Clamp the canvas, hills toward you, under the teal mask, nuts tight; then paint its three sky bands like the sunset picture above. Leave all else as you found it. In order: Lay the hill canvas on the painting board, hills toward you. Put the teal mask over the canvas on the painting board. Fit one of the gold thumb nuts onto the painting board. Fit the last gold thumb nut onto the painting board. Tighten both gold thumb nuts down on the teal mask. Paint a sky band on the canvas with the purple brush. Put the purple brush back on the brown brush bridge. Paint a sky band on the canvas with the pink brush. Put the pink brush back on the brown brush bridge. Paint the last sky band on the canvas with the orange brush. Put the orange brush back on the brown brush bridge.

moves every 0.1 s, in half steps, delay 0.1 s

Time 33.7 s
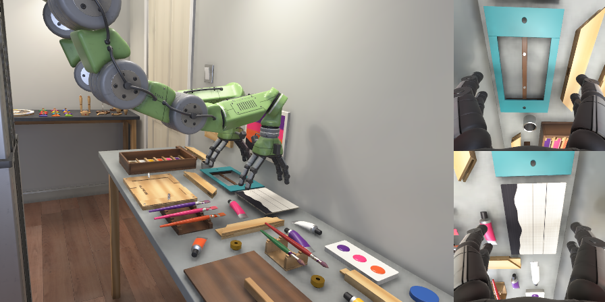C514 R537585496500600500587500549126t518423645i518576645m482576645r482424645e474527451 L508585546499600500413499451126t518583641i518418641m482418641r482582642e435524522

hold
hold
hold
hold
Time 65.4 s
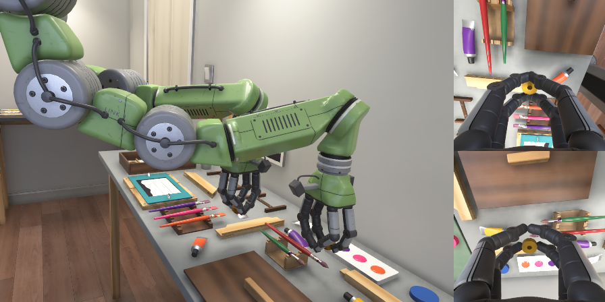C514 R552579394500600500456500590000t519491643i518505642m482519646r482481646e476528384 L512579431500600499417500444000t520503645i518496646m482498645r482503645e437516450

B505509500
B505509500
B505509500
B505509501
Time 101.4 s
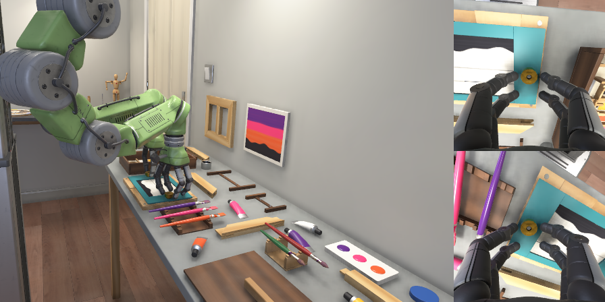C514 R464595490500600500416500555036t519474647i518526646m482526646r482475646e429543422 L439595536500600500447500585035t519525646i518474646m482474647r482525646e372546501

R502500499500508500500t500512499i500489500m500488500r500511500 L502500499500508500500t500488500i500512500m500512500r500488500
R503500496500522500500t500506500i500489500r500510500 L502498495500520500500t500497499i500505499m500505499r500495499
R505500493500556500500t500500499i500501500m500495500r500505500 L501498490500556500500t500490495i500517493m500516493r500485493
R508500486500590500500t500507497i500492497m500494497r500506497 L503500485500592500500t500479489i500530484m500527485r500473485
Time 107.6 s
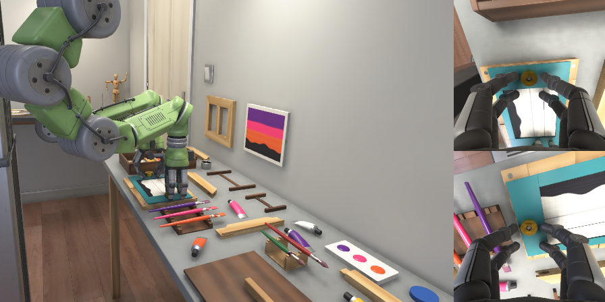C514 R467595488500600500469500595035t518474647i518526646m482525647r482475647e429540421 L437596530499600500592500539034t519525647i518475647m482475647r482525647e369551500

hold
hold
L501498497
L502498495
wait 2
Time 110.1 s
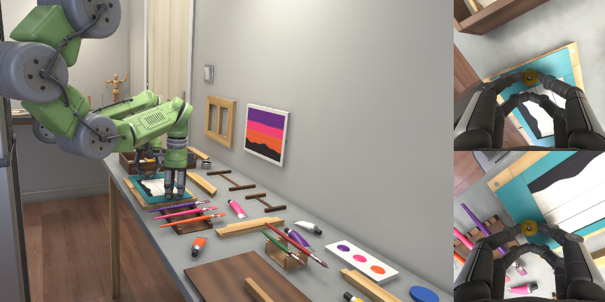C514 R467596486500600500504500600019t518483646i518518645m482505641r482495641e428538419 L436596529500600500600500505019t520517646i518482646m482495641r482505641e367552500

R498498496 L496498500
hold
Lt497472486i501537479r500477486
Rt501521491i500471486m500482490r500518490 Lt498478490i501529486m500518490r500482490
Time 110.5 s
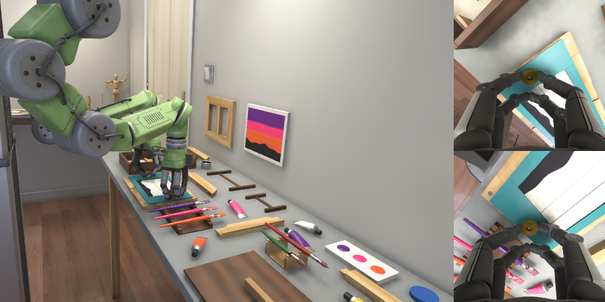C514 R467596485500600500521500598020t517483646i518518646m482505641r482496641e428537419 L435596529500600500599500487019t521518646i518482646m482495641r482505641e366552500

Rt500507497i500489496m500493497r500507497 Lt499492497i500511496m500507497r500494497
Rt500499500i500501500m500501500r500499500 Lt500501500i500500501m500499500r500501500
Rt500499500 Lt500501500i500499500
Rt501499500i500501500m500501500r500499500 Lt500501500i500499500m500499500r500501500
R499500498500502500500t500499500i500502500m500502500r500498500 Lt500501500i500498500m500498500r500501500
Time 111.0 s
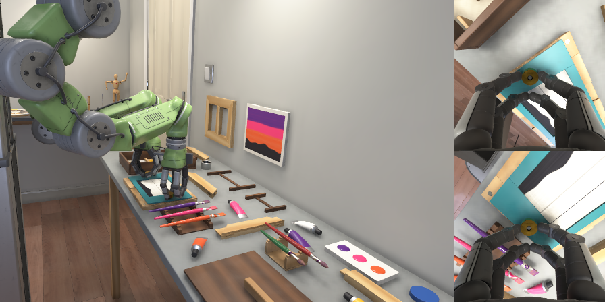C514 R467596485500600500522500598024t517480646i518521646m482508642r482493642e428537419 L435595529500600500599500487024t520520647i518480647m482493642r482507642e367552500

Rt501496500i500505500m500507501r500493501 Lt500505499i500495499m500493501r500507501
Rt501494500i500505500m500511503r500487503 Lt499506500i500495500m500488503r500512503
Rt501496500i500503500m500512503r500487503 Lt498503500i500497500m500487504r500513504
Rt500499500i500500501m500510503r500490503 Lt498500500m500490503r500510503
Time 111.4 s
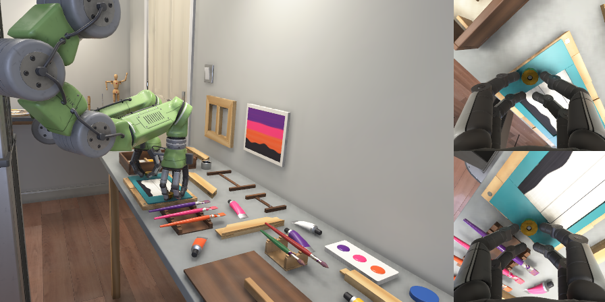C514 R467596485500600500522500597034t518475646i518525646m482515644r482485644e428537419 L435596529500600500599500486034t520526646i518476646m482485644r482515644e366552500

R500496500t500501500r500494502 L499496498m500494502r500506502
R500480500m500504501r500496501 L503478501t500499500m500496501
R499464498502498499500m500502501 L514458504502498499500
R498458496504490498500 L544450517503492496500r500502500
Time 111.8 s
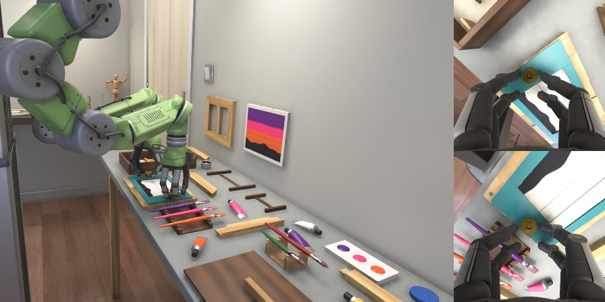C514 R467593485500600500522500597033t518475646i518525647m482523646r482477646e428537419 L435593529500600500599500487033t519525646i518475646m482477647r482523646e367552500

R499464494507478496500 L574454531505484493500
R505472488508470493500e487506480 L590458544506478490500r500501500
R510480481507464492500e485512476 L590460556505474488500e580484534
R512490473505462493500 L577468574507472487500
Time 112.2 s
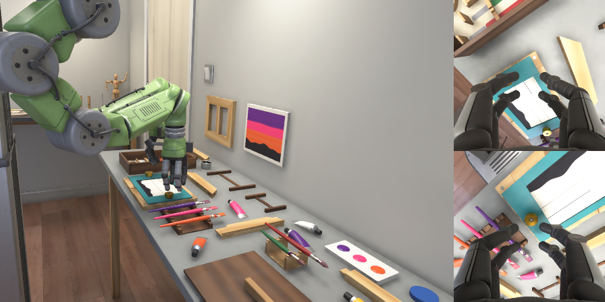C514 R467586484504600505506495600033t518475646i518525647m482524647r482476646e426535416 L451584536505600504600495499033t519524646i518475646m482476647r482524646e379549505

R514498467503462494500 L562476589507472487500
R515506465498462496500 L546486600506472485500
R516506466493460499500 L529488607506470485500
R515504474489460501500 L505490609506466485500
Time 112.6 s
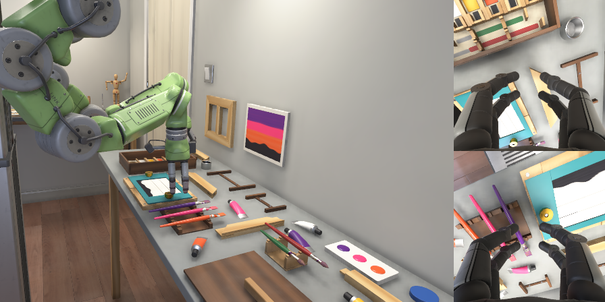C514 R471586477505600508478494597033t518475646i518525647m482524647r482476646e422538412 L463579555512599508597487518033t519524646i518475646m482476647r482524646e393547513

R513504477489464504500 L486490608507464487500
R509504479489470506500 L472490604507462487500
R507502483493476504500 L468488597505462488500
R503502489496486502500 L464490588504460491500
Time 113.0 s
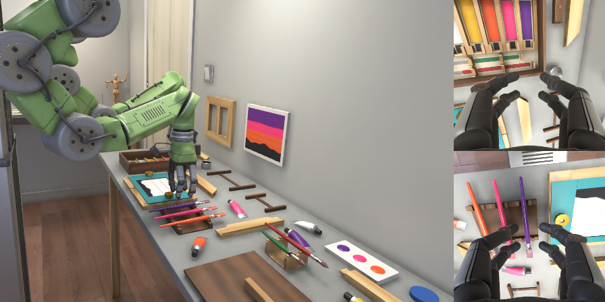C514 R473587472501600501455499589033t518475646i518524647m482524647r482476646e423538414 L461577577517597515588478542033t519524646i518475646m482476647r482524646e397547520

L463488582504460491500
L460488574504460491500
L460490565502460492500
L461488558503460494500
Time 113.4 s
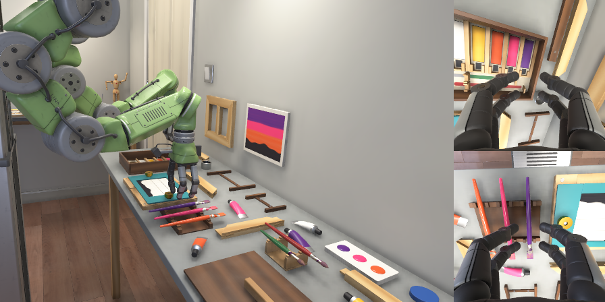C514 R474587472500600500451500587033t518475646i518524647m482524647r482476646e424538414 L453575594518596522571472564033t519524646i518475646m482476647r482524646e397546526

R499498498 L460488552502462495500
L457488542499462494500
L455488534498460492500
L450486513500462491500
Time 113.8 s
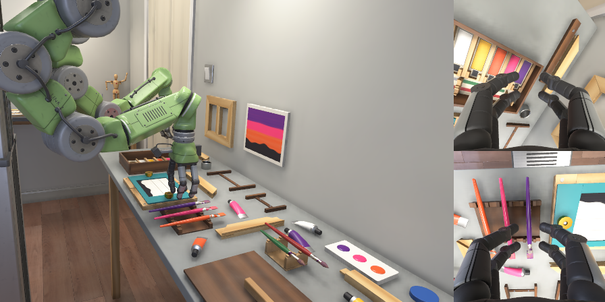C514 R474587472500600500452500587033t518475646i518524647m482524647r482476646e424538414 L445573605516595526549469581033t519524646i518475646m482476647r482524646e396545530

L445488496501464490500
L454490491501472490500
L471492497501480493500
L488496502
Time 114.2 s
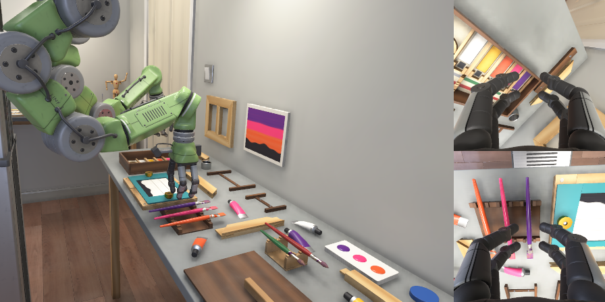C514 R474587472500600500452500587033t518475646i518524647m482524647r482476646e424538414 L435571605517594530527466590033t519524646i518475646m482476647r482524646e391546526

L496500500500496500500
hold
L499498498
hold
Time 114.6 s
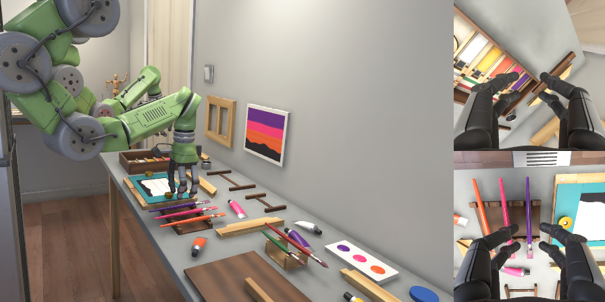C514 R474587472500600500452500587033t518475646i518524647m482524647r482476646e424538414 L435571606516594530524466591033t519524646i518475646m482476647r482524646e391546526

hold
L498498496
hold
L499498498
R498498496
hold
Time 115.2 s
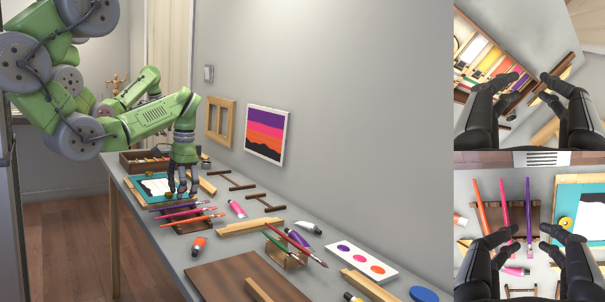C514 R474587472500600500452500587033t518475646i518524647m482524647r482476646e424538414 L434571606516594530524466591033t519524646i518475646m482476647r482524646e391546526

hold
R499516498e500494500 Le497488495
R499532498e500502500 Le497486495
R499538498
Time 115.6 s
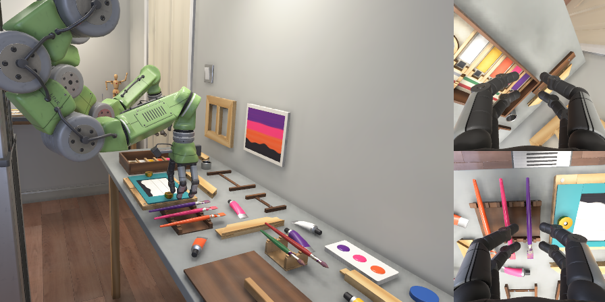C514 R474588472500600500452500587033t518475646i518524647m482524647r482476646e423538414 L434571606516594530524466591033t519524646i518475646m482476647r482524646e391545526

R499536498500500500500
R499530498 L499496498
R499524498
R499514498
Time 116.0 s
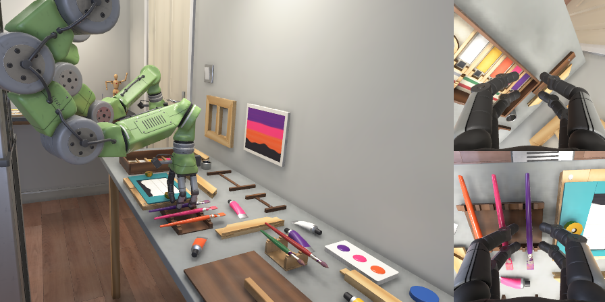C514 R474596471500600500452500587033t518475646i518524647m482524647r482476646e423540414 L434571606516594530524466591033t519524646i518475646m482476647r482524646e391544525

hold
hold
hold
Re500490500 L513480486497504495500e500482500
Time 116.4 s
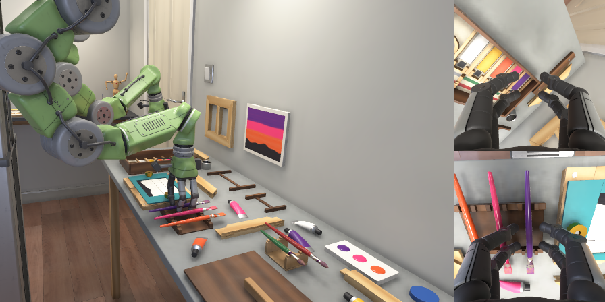C514 R474598472500600500451500587033t518475646i518524647m482524647r482476646e423540414 L434571606516594530524466591033t519524646i518475646m482476647r482524646e390544525

L528460476492510489500
L541440466488516482500
L548436458486518478500
L552426458485520476500
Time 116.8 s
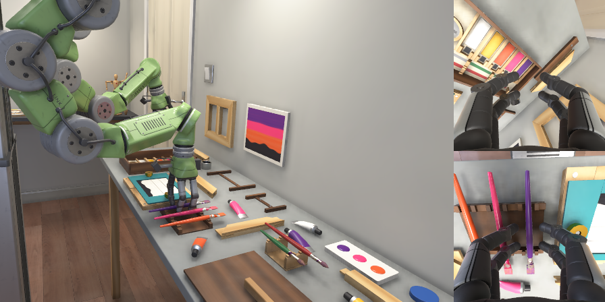C514 R474598471500600500452500587033t518475646i518524647m482524647r482476646e423539414 L441562601527594523528469591033t519524646i518475646m482476647r482524646e391540526

L552428458485520476500
L543440465488518477500
L532456471490514482500
L516474484494508489500
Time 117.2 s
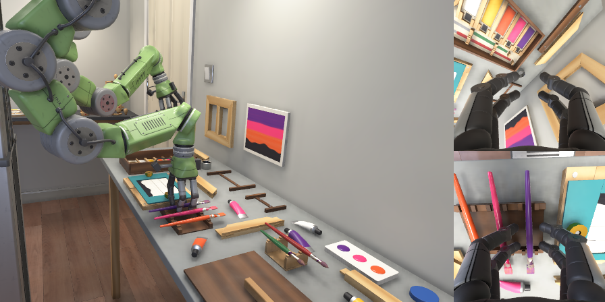C514 R474598471500600500452500587033t518475646i518524647m482524647r482476646e423539414 L451549593543590510536473589033t519524646i518475646m482476647r482524646e392534529

hold
hold
hold
hold
hold
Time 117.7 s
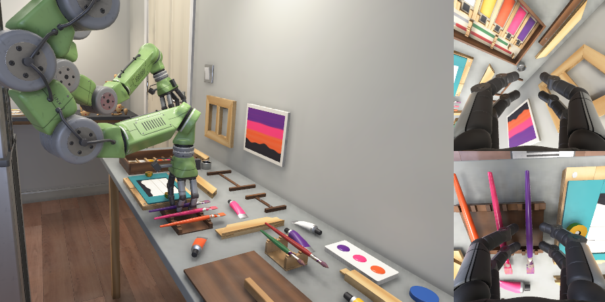C514 R474598471500600500452500587033t518475646i518524647m482524647r482476646e423539413 L453547591546588508537473589033t519524646i518475646m482476647r482524646e393532529

hold
L501500497
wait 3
Rt500504500i500494500m500495500r500505500
hold
Rt500504500i500494499m500495500
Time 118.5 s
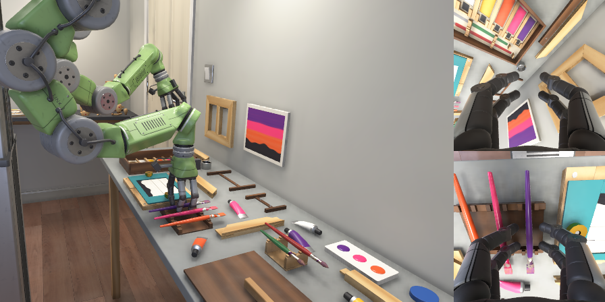C514 R474598471500600500452500587031t518476646i518523647m482523647r482477646e423539413 L453547591546588508537473589033t519524646i518475646m482476647r482524646e393532529

Rt500504500i500494499m500495500r500505500
Rt500504500i500494500m500495500r500505500
Rt500504500m500495500
Rt500504500i500495500m500495500r500505500
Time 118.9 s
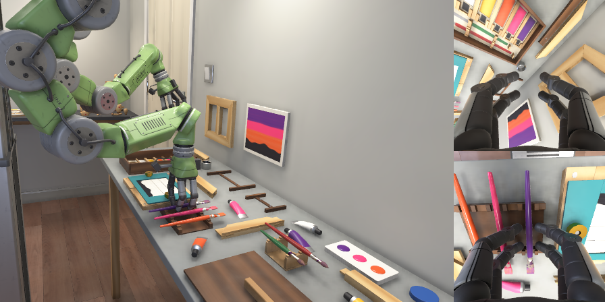C514 R474598471500600500452500587018t518482646i518516646m482517647r482483646e423539413 L453547591546588508537473589033t519524646i518475646m482476647r482524646e393532529

Rt500504500i500495500m500495500r500505500
Rt500504500i500495500m500495500r500505500
Rt500504500i500495500m500498500r500501500
Rt500502499i500495498m500495498r500505498
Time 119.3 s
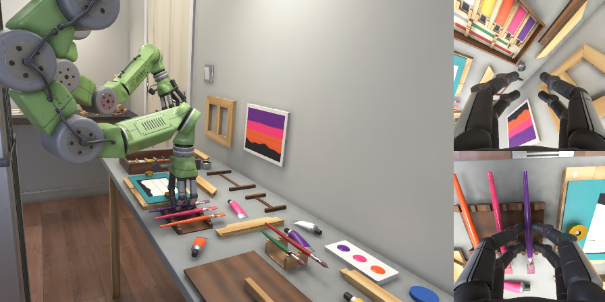C514 R474598472500600500452500587008t518487647i518511647m482512647r482487647e423539413 L453547591546588508537473589033t519524646i518475646m482476647r482524646e393532529

Rt500508496i500487493m500486493r500514494
Rt500514493i500479488m500478489r500522489
Rt500515492i500479488m500478488r500523488
R499490498t500515493i500479489m500478489
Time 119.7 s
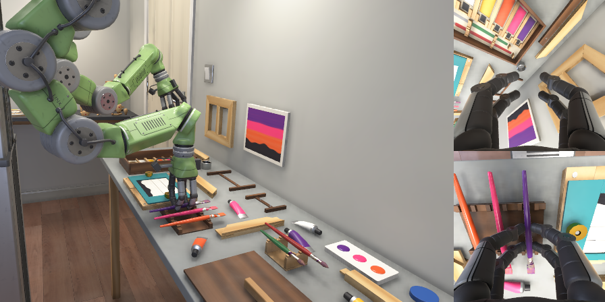C514 R474598471500600500452500587005t518488646i518509646m482511646r482488646e423539414 L453547591546588508537473589033t519524646i518475646m482476647r482524646e393532529

R499474498r500522489
R499460498
R498458496
R499468498
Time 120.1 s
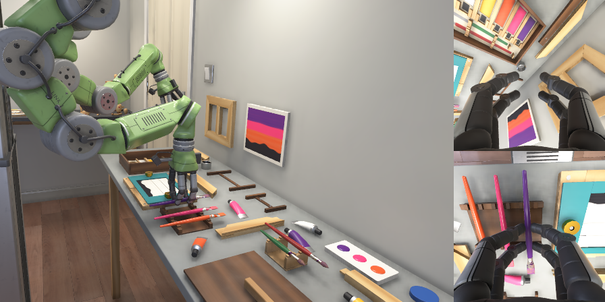C514 R474592471500600500451500587005t518488646i518509646m482510646r482488646e423538414 L453547591546588508537473589033t519524646i518475646m482476647r482524646e393532529

hold
hold
R499500498
hold
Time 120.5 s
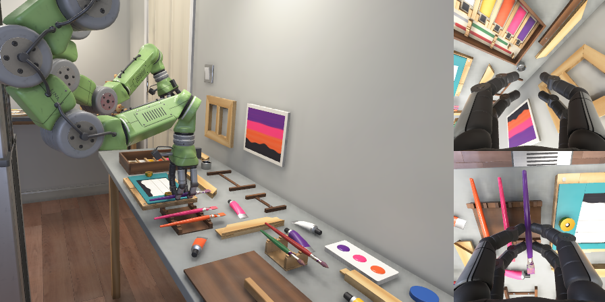C514 R474589472500600500452500587005t518488646i518509646m482510646r482488646e423536414 L453547591546588508537473589033t519524646i518475646m482476647r482524646e393532529

R514498488497496499500
R542498468495488498500
R570496453494480497500
R592496448491476496500
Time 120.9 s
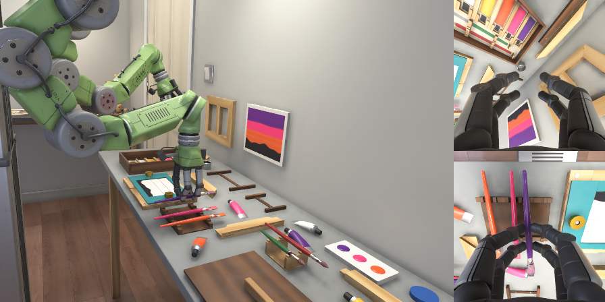C514 R479589467500600498447502585005t518488646i518509646m482510646r482488646e424536415 L453547591546588508537473589033t519524646i518475646m482476647r482524646e393532529

R604496448490476494500
R607496449488476495500
R606494447488476495500
R603492442488476495500
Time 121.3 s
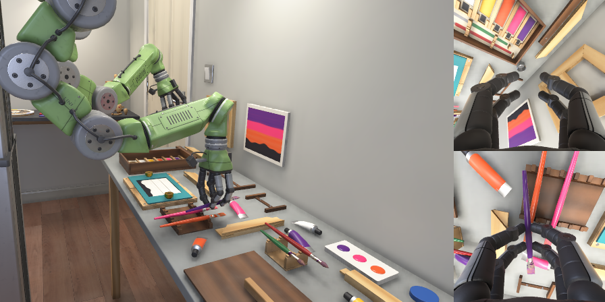C514 R501589457504600491433509574005t518488646i518509646m482510646r482488646e432538422 L453547591546588508537473589033t519524646i518475646m482476647r482524646e393532529

R599490435488474495500
R593490429488474495500
R589490422486472496500
R585488417485470497500
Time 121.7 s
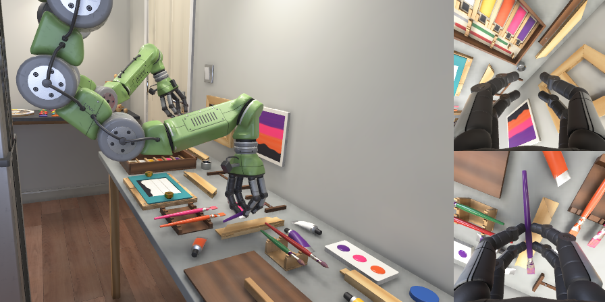C514 R521587443508599485421515560005t518488646i518509646m482510646r482488646e444539426 L453547591546588508537473589033t519524646i518475646m482476647r482524646e393532529

R585486417485470497500
R588486423485470497500
R592486430483470498500
R597486436484472500500
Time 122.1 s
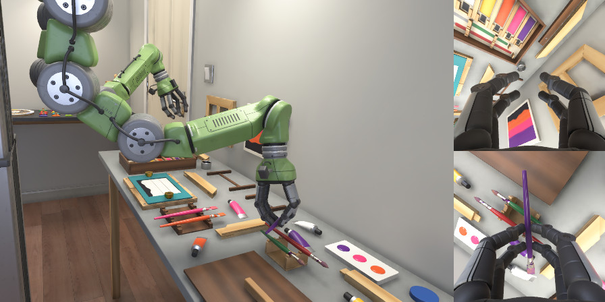C514 R539585427512596477411521540005t518488646i518509646m482510646r482488646e456539425 L453547591546588508537473589033t519524646i518475646m482476647r482524646e393532529

R602486440484472500500
R603484442484472500500
R604486444484474500500
R603488446481474499500
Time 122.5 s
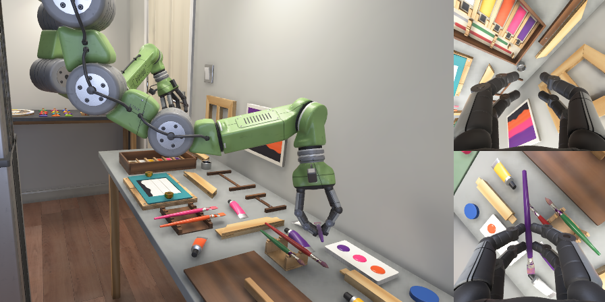C514 R560582414516594469404523519005t518488646i518509646m482510646r482488646e472534425 L453547591546588508537473589033t519524646i518475646m482476647r482524646e393532529

R583502460478480498500
R547522481477488495500
R516538500477498492500
R499540510479502491500
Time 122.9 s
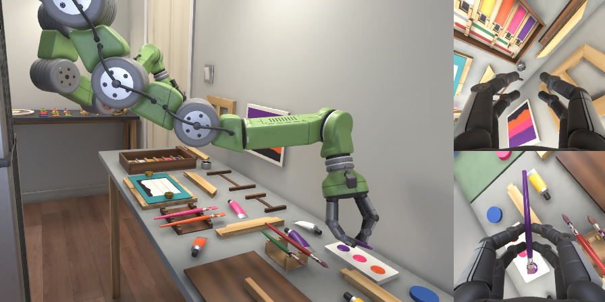C514 R575585407520588458403524505005t518488646i518509646m482510646r482488646e485528425 L454547591546588508537473589033t519524646i518475646m482476647r482524646e392532529

R494530510485502492500
R494514506
R498502501498500496500
hold
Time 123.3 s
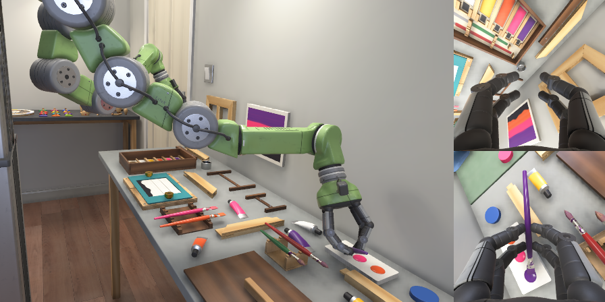C514 R574589408523583450404529504005t518488646i518509646m482510646r482488646e484530428 L453547591546588508537473589033t519524646i518475646m482476647r482524646e392532529

hold
R500480496508498502500
R501460493517496507500
R491448496523498508500
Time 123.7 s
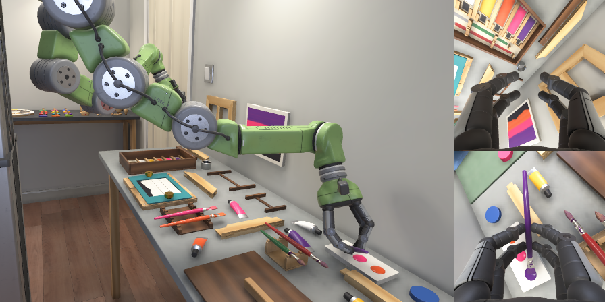C514 R575587408523585453404528504005t518488646i518509646m482510646r482488646e484530427 L453547591546588508537473589033t519524646i518475646m482476647r482524646e393532529

R470452507523502508500
R439470526517510507500e468514499
R414492542512518505500e450530509
R402506554509522504500
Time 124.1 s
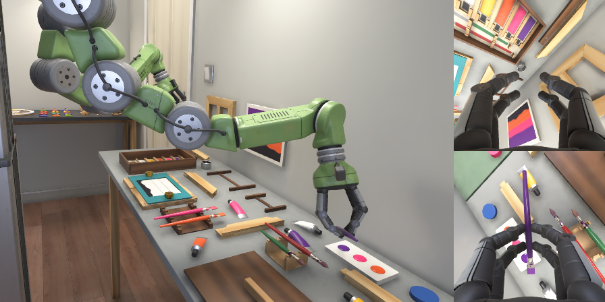C514 R566580412517592465403523511005t518488646i518509646m482510646r482488646e481530425 L453547591546588508537473589033t519524646i518475646m482476647r482524646e392532529

R399506557507524505500
R399506557506524506500
R401506556506524506500
R401506556506522506500i500480490m500479490
